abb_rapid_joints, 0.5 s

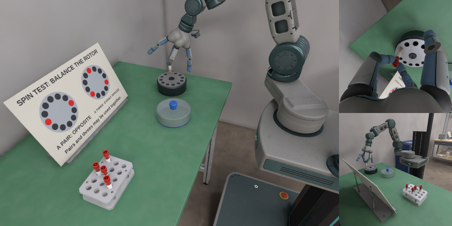R joints 62 -52 17 105 -13 35 -106, 610 -167 122, 40 11 -91, -27 96 0, 11, tips 0 -15 157, 98 0 156, 0 15 157, -98 0 156. Torso joints 588. Camera 218 687 610, 33 -68 -65, -91 -40 -4
MoveAbsJ [61.9,-51.6,16.8,105.0,-12.8,35.3,-106.4], vmax, fine, tool0;
g_MoveTo 11.2;
Set_thumb [0.0,-14.9,156.7];
Set_index [98.3,0.0,155.7];
Set_middle [0.0,15.3,157.0];
Set_ring [-98.4,0.0,155.7];
Set_torso [587.6];

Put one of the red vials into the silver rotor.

MoveAbsJ [62.1,-51.9,19.3,107.2,-12.1,30.8,-107.5], vmax, fine, tool0;
g_MoveTo 0.0;
Set_thumb [0.0,-5.4,151.8];
Set_index [97.8,0.0,156.0];
Set_middle [0.0,-1.1,148.1];
Set_ring [-97.8,0.0,156.0];
